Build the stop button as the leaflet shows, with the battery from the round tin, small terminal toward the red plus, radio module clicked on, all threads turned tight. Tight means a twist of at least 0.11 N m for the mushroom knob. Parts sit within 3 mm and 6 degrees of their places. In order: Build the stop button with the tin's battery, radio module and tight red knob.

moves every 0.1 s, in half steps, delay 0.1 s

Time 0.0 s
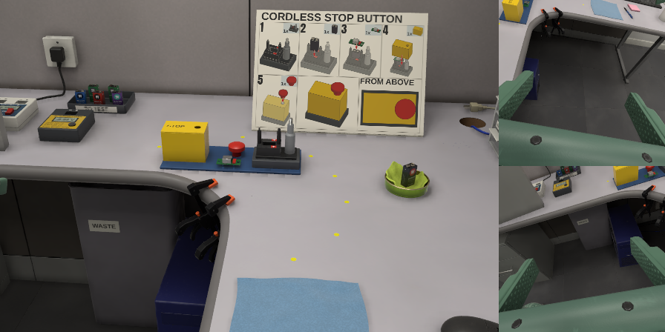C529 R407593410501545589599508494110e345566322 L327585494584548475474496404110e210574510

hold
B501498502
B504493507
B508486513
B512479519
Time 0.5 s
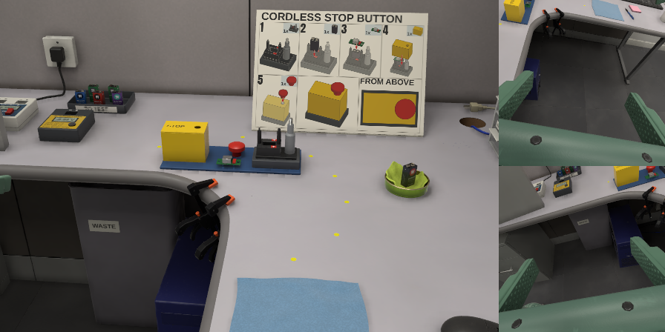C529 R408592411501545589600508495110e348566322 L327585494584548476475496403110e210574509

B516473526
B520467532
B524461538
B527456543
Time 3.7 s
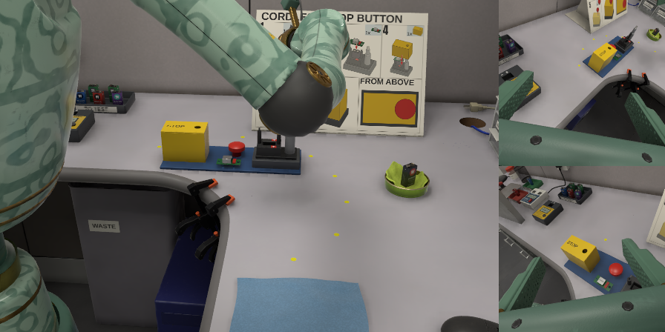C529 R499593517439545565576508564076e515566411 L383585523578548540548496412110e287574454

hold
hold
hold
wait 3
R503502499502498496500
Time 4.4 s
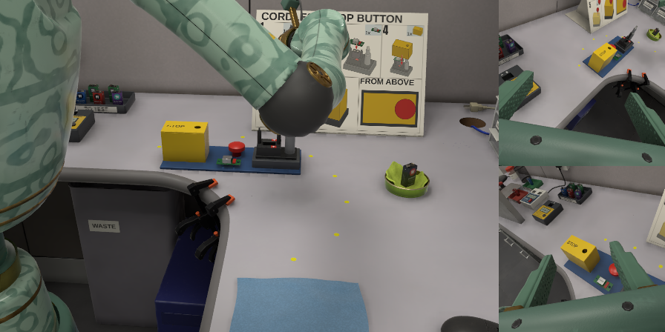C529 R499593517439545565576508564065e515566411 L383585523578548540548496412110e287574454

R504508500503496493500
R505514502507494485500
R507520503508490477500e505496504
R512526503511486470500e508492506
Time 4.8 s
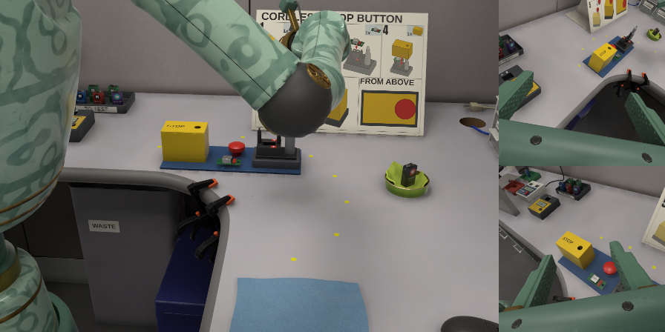C529 R500594518440547565574502567065e515566412 L383585523578548540548496412110e287574454

R516532503514482463500e508494508
R520540504515478456500e507496510
R524544504518474451500e508496512
R528548501518468445500e508494512
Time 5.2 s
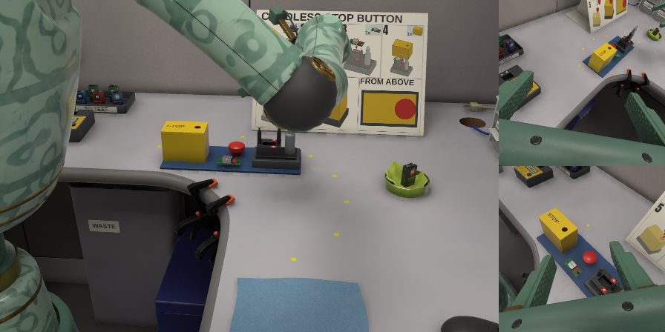C529 R504603519447558562559472576065e517565414 L383585523578548540548496412110e287574454

R533552499519462438500e507494514
R539554500519456434500e509494515
R545556498518450429500e511492516
R550554496516444426500e511490516
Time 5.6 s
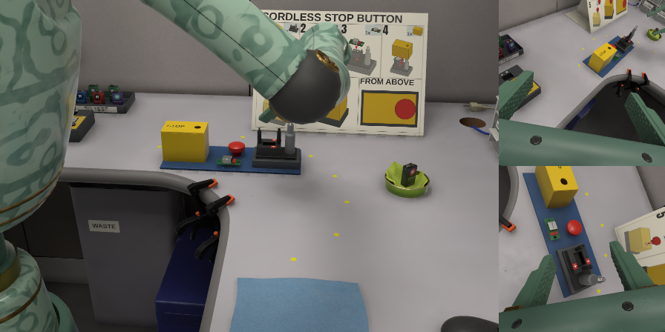C529 R512615519460572557514443581065e518564417 L383585523578548540548496412110e287574454

R554552491512438424500e512488518
R560550489511432422500e512488518
R566546490507428420500e512488518
R571542488503422420500
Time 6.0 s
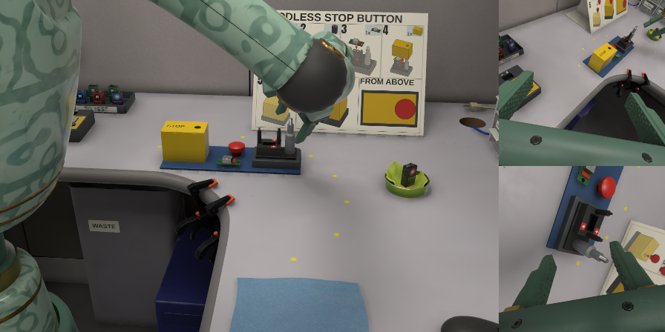C529 R524626517480585549444449565065e521562421 L383585523578548540548496412110e287574454

R575536485496418421500
R577528484491416422500
R579522485486414424500
R581516486482414426500
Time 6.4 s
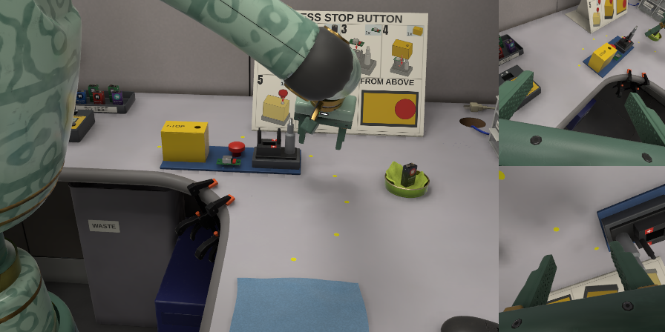C529 R540634514504591541401499514065e523559425 L383585523578548540548496412110e287574454

R582510484477414428500e509488515
R580502483472416431500e508490512
R577498484468420435500e508488512
R574492487466424439500e508488512
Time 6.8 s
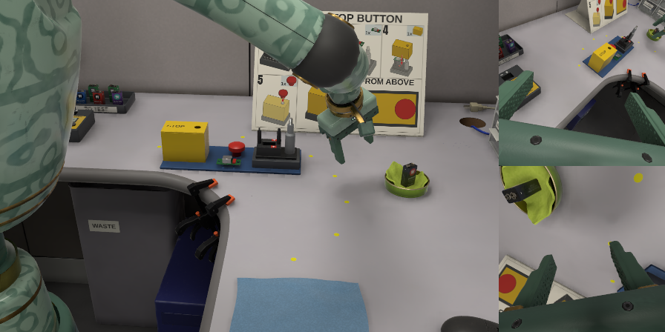C529 R558636511529590534425543449065e525556428 L383585523578548540548496412110e287574454

R569488487463428442500e507488510
R565484487463432446500e507488510
R560482489462438452500e505488509
R552482491463446455500e505490509
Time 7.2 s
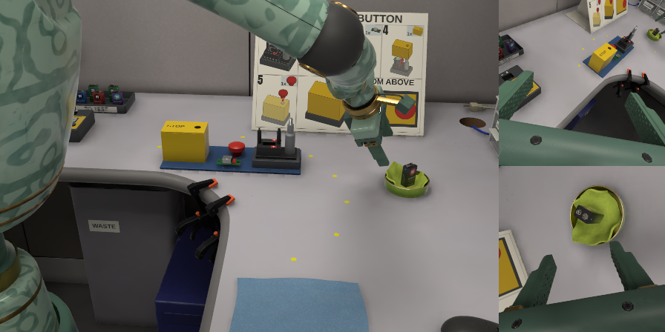C529 R573633508548582530483542411065e527553430 L383585523578548540548496412110e287574454

R548482491465452460500e504492506
R543482493467458466500e504494506
R536484494471466472500e503494503
R527486494477472477500e505494504
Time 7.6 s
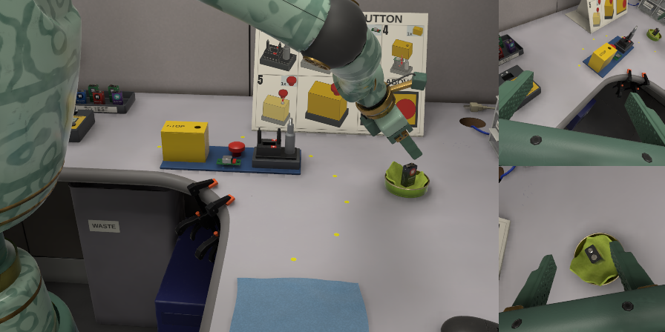C529 R582630506559576529521520404065e528551432 L383585523578548540548496412110e287574453

R521488496482478481500e502494501
R514492498486484487500
R507496499494492493500
R503496499499498497500
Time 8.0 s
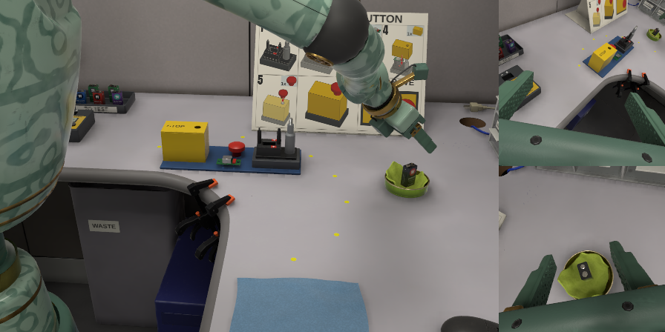C529 R587627506564571529540500409065e528550433 L383585523578548540548496412110e287574454

hold
hold
hold
R494530504500490500474
R488558508500480500500
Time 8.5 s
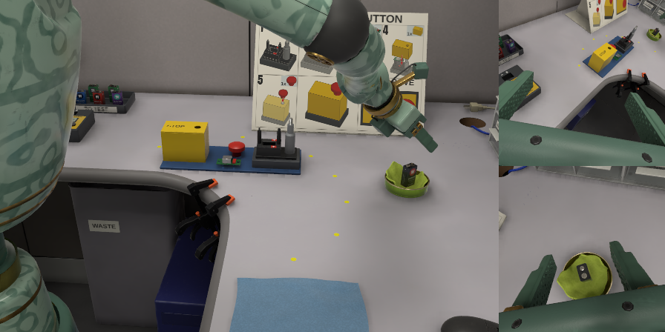C529 R587627505565571529541500409065e529550432 L383585523578548540548496412110e287574454

R487562505500480500500
R489554504500486500500
R495548502500492500500
R497542501
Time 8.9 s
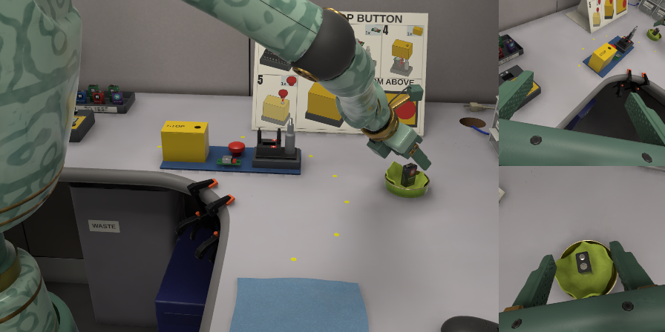C529 R585638507561571536551500414065e524557435 L383585523578548540548496412110e287574454

R498524499
R498508499
hold
hold
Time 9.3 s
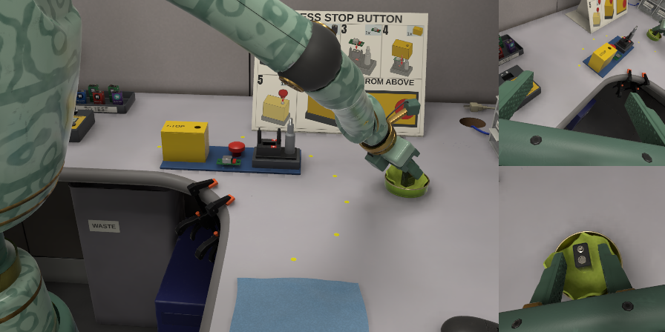C529 R585645507560571537553500415039e521562438 L383585523578548540548496412110e287574454

hold
hold
R501500498500500500461
hold
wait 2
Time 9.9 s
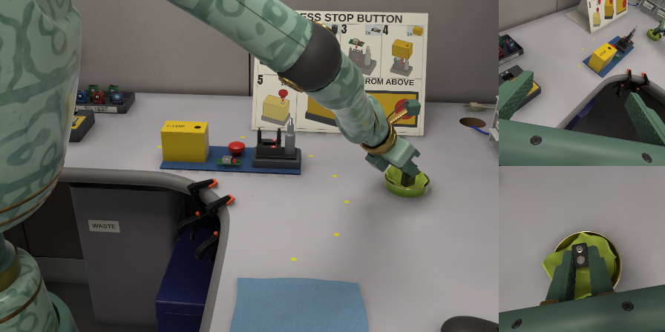C529 R585645507560571537553500415016e521562438 L383585523578548540548496412110e287574454

R498480499
R496448498
R476430496500506500500
R444430488500514500500
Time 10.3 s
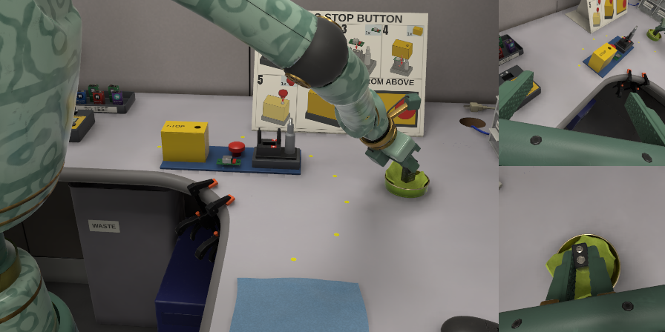C529 R584640507560571537553500415016e524558435 L383585523578548540548496412110e287574454

R418438483500518500500e519464458
R407448483500522500500
R403456487500522500500
R399460496500522500500
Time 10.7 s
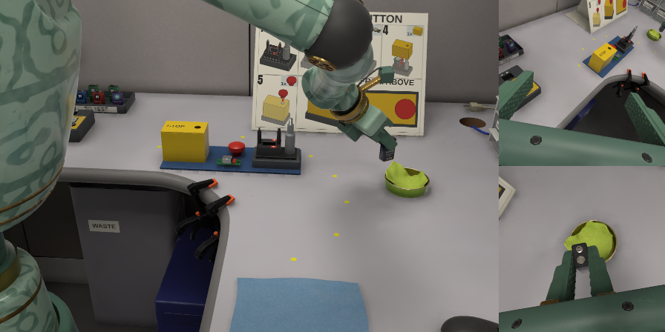C529 R568627504564571530542500409016e529550426 L383585523578548540548496412110e287574453

R396462506500524500500
R397466515500524500500
R397470524500524500500
R399474534500524500500
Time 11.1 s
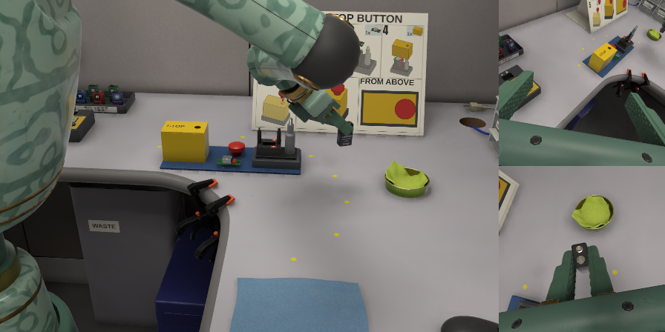C529 R549620504568571520528500404016e524558427 L383585523578548540548496412110e287574453

R403480545501524498500
R407486557501526498500
R414492569500526500500
R427502581500524500500
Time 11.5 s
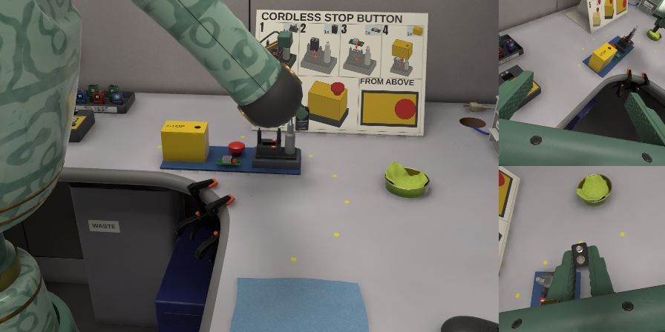C529 R526615513570571506508500400016e506577440 L383585523578548540548496412110e287574454

R444508580500520500500
R462510571501516498500
R479508547501510498500
R491504520
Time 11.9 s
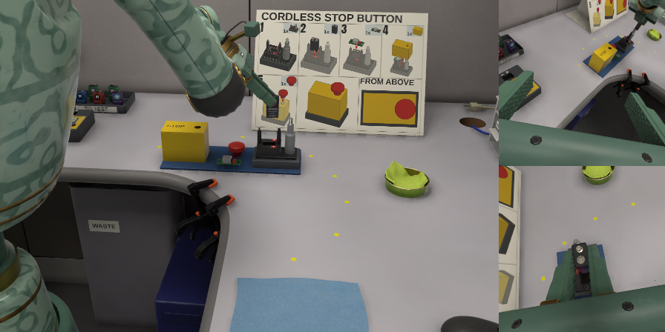C529 R514616530571570494492499400016e488581462 L383585523578548540548496412110e287574454

hold
hold
hold
hold
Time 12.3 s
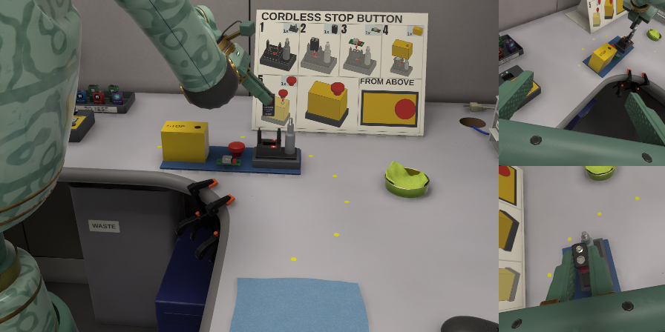C529 R513617533571570493490500400016e486580465 L383585523578548540548496412110e287574453

R502526495
R502554490
R501566492
R502564496
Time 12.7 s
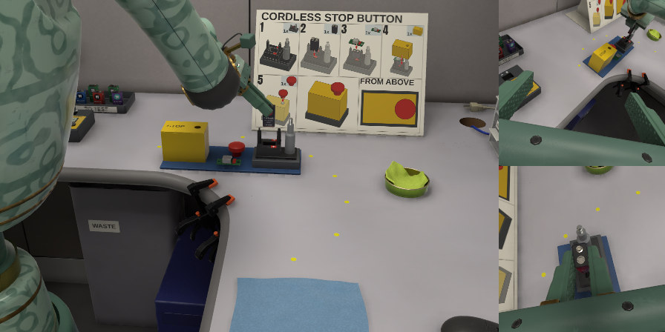C529 R513625532571570493490500401016e487580465 L383585523578548540548496412110e287574453

R501554498
R500540500
R500534500
R498530499
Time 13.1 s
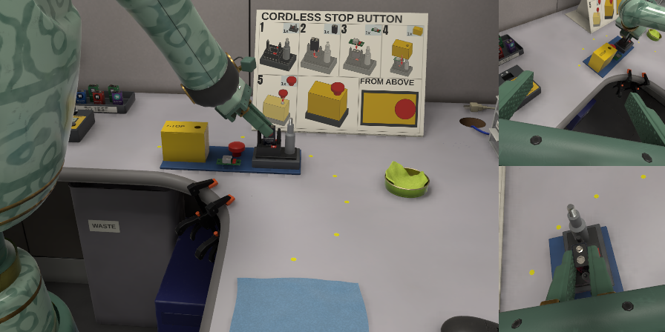C529 R514636532571570493490500401016e486580466 L383585523578548540548496412110e287574453

R498518499
hold
hold
hold
R500504500501500503519
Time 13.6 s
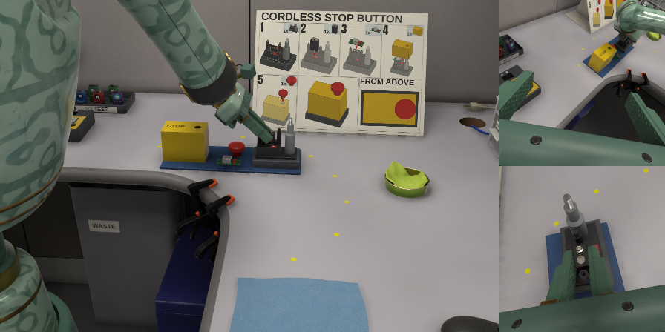C529 R514639532571570493490500400016e485579467 L383585523578548540548496412110e287574453

hold
hold
hold
R496482498
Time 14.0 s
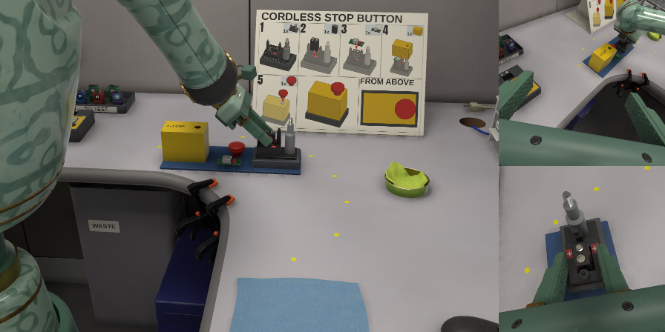C529 R514639532570571493490500400035e486579467 L383585523578548540548496412110e287574453

R494456499
R486438498500500504503
R471432496501502513500
R453452492501502522500
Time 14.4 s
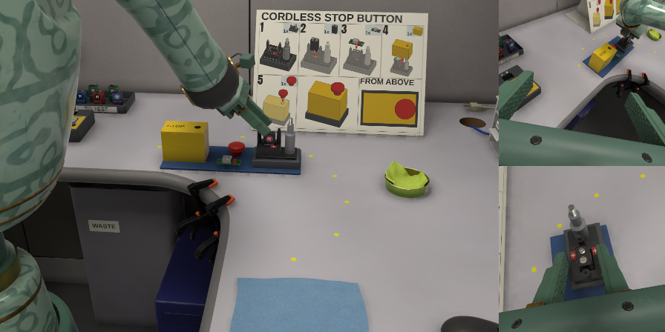C529 R512631532569572494490500400037e486580465 L383585523578548540548496412110e287574453

R436486487502500529500
R430522486502500534500e479518484
R433550488502502536500e489512486
R446562489501502533500
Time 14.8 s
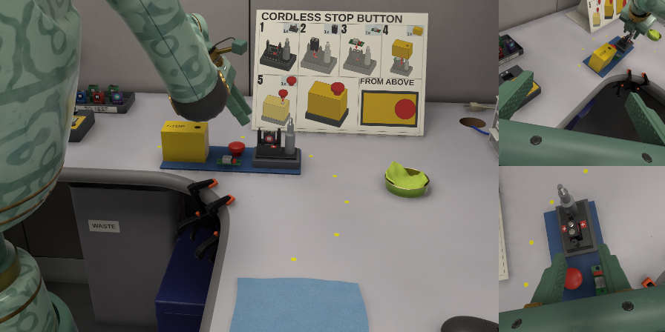C529 R501626530556583495490501400038e482584461 L383585523578548540548496412110e287574454

R460558491503500528500
R474540495503500519500
R490516498500500509500
hold
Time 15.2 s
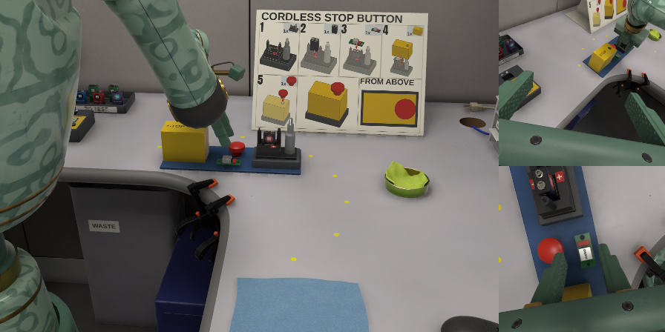C529 R490639528535593496489500401038e482585458 L383585523578548540548496412110e287574454

hold
hold
R499524497500500500491
R500548496
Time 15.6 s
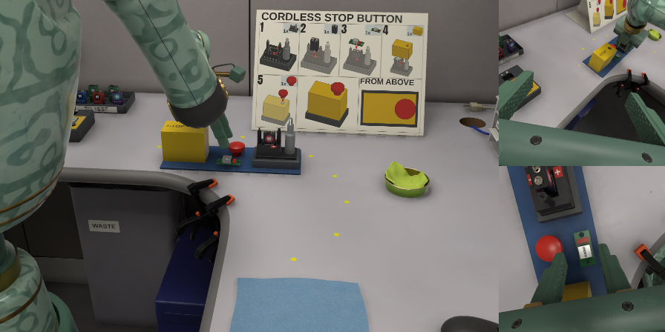C529 R490640528534594496489500401038e482585458 L383585523578548540548496412110e287574454

R502550496
R501538498
R500520500
R500506500502498501500
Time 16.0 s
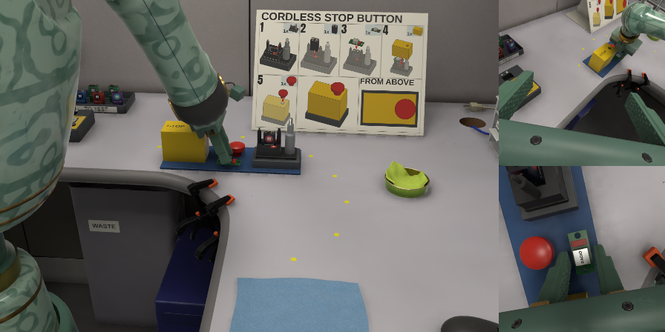C529 R490650528534594496489499401029e482585459 L383585523578548540548496412110e287574454

hold
hold
R500500500500500500471
hold
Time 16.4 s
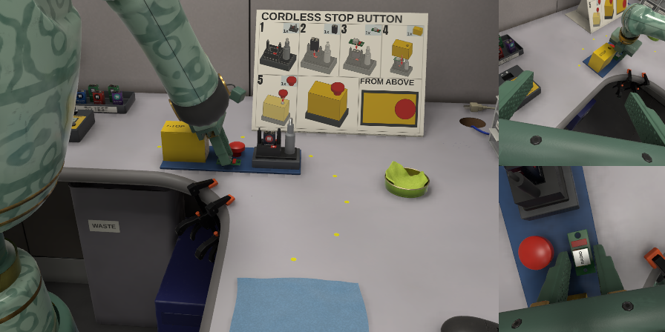C529 R490650528534594497490500400029e482585459 L383585523578548540548496412110e287574454

hold
hold
R499494497
R501470498
R503444499
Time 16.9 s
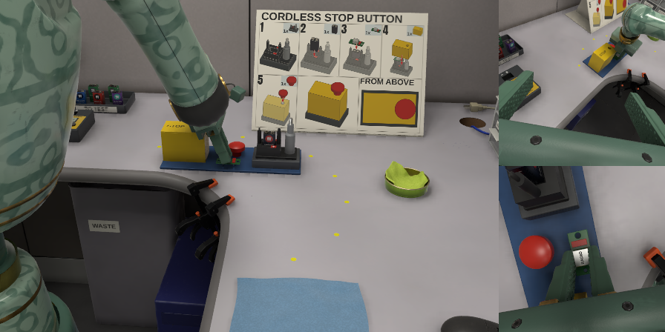C529 R490649528534594497490500400017e482585459 L383585523578548540548496412110e287574454

R508422501
R516410503
R524406504
R532408508
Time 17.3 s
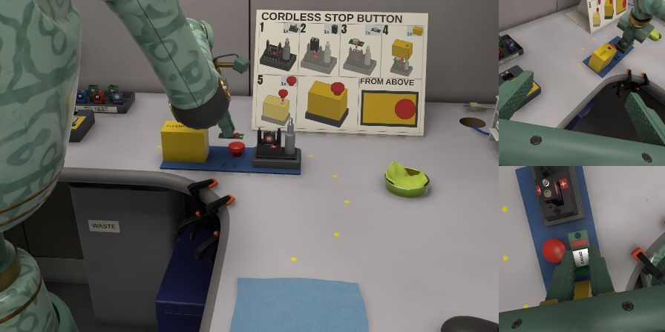C529 R492634528534594497491501400017e483585457 L383585523578548540548496412110e287574454

R546416510
R560434512
R567486512
R565534511
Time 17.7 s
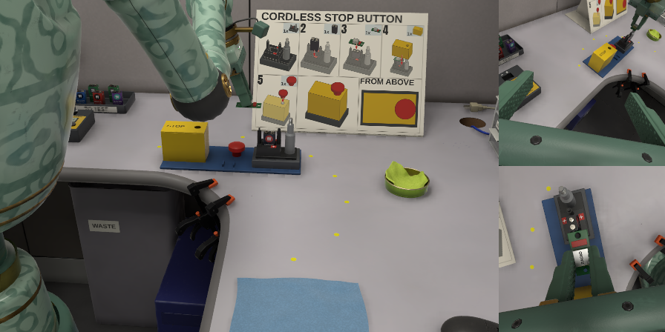C529 R503616530534594497490500400017e483584461 L383585523578548540548496412110e287574454

R549552509
R531548505
R513530501
hold
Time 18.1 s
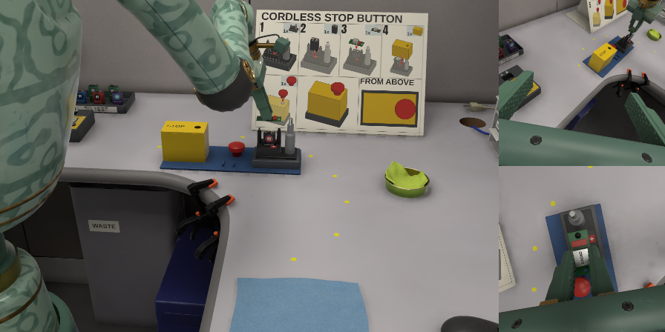C529 R513626531534594496490499401017e492580461 L383585523578548540548496412110e287574454

hold
hold
R500512500
R500524500
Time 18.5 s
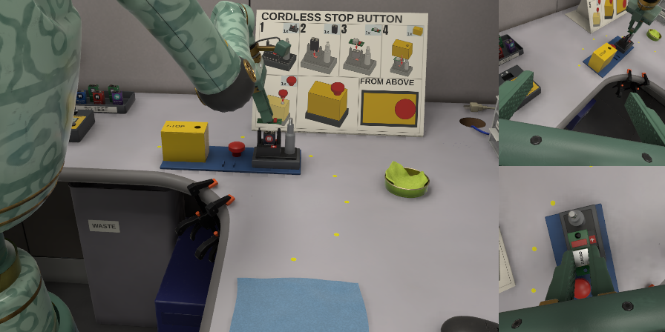C529 R512627532534594497490500400017e492580461 L383585523578548540548496412110e287574454

R500524500
R500520500502500501500
R500518500
R501522498
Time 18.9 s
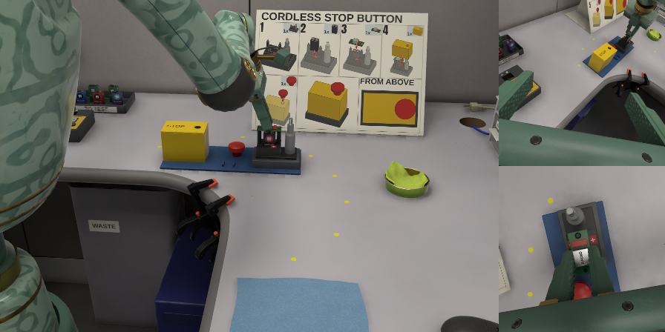C529 R512632532534594497490500400017e493579461 L383585523578548540548496412110e287574454

R501520498
hold
hold
R501504498
R501498498
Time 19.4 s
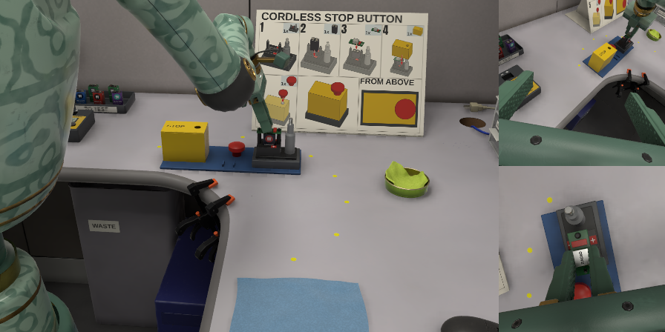C529 R512633532534594497490501400017e493579461 L383585523578548540548496412110e287574454

R501496498
hold
hold
R500496500500500500513
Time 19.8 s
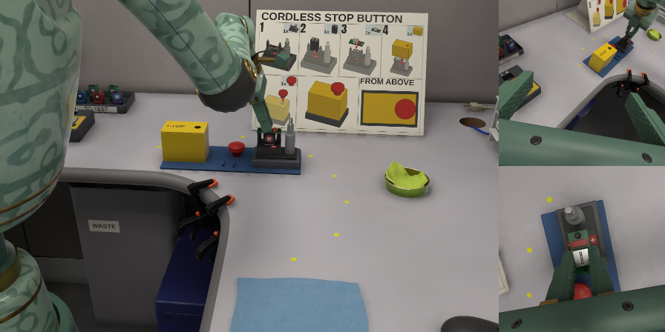C529 R512633532534594497490501400017e493580461 L383585523578548540548496412110e287574454

hold
hold
hold
R498488499500500500540
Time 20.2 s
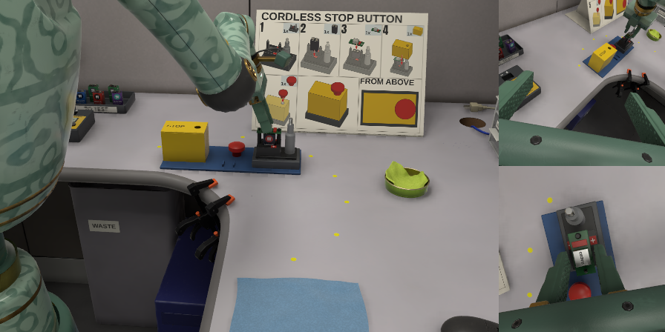C529 R513632532534594497490501400030e493579461 L383585523578548540548496412110e287574454

R496464500501498498540
R488454501502488496540
R479466504504476495540
R474476504506468492500
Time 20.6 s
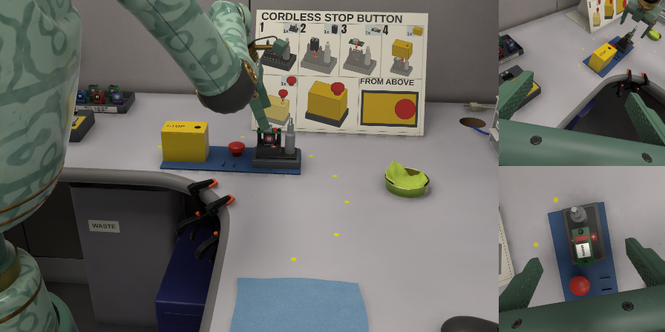C529 R511626532535594499494502400099e493580460 L383585523578548540548496412110e287574454

R470480504506466492500
R464484506506466492500
R460486506506466492500
R460490506508466492500
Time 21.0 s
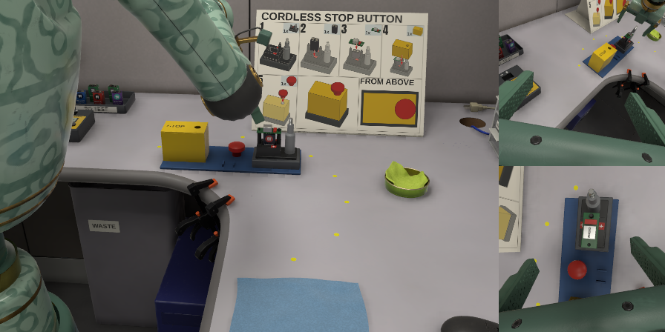C529 R503621533540591515522506403110e495581455 L383585523578548540548496412110e287574454

R465494504508464492500
R470496504508464492500
R467498505508466492500
R464498506506466492500
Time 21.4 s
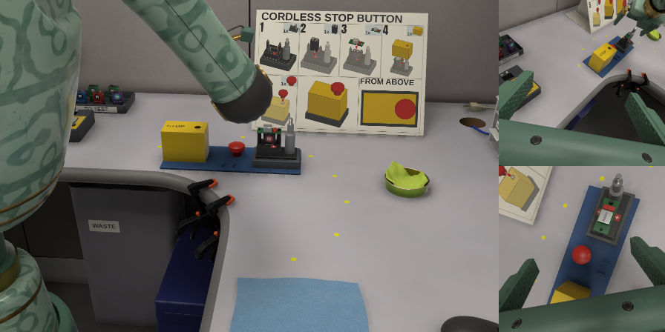C529 R497620534540587528545509411110e499580451 L383585523578548540548496412110e287574454

R463500505506466492500
R463502505508464492500
R463504505508464492500
R461504504508466492500
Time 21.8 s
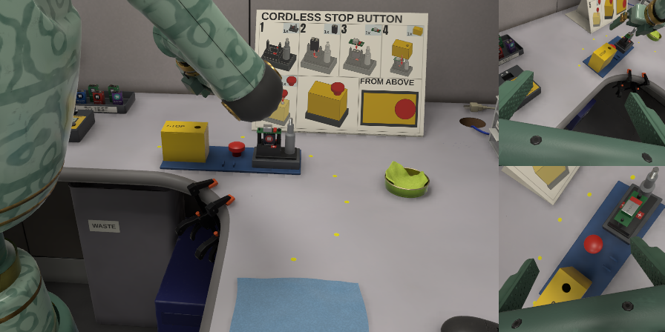C529 R489620536536583542567509426110e503578448 L383585523578548540548496412110e287574454

R461506504508466492500
R461508504508464492500
R463510505508464492500
R465512504506466492500
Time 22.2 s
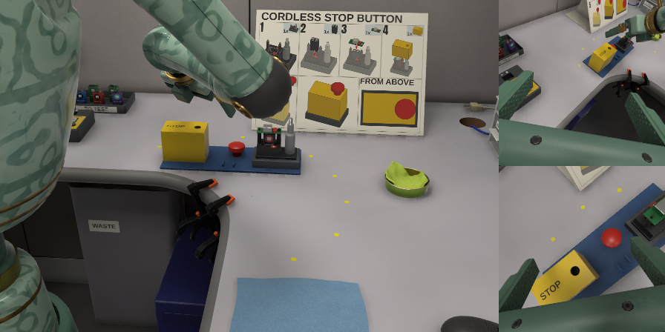C529 R479622537527578557586507450110e506576447 L383585523578548540548496412110e287574454

R465512504506466492500
R463514503508466492500
R464516502508464492500
R469516501507468494500
